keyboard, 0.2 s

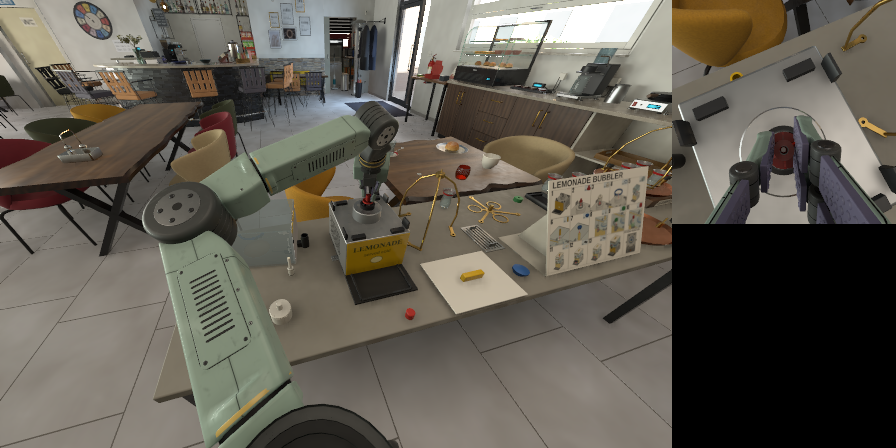R 98 341 581, 8 88 46, 98 0 -19, 15. Base. Camera 579, 0 62 78, 100 0 0

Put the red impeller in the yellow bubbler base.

> f7 x14
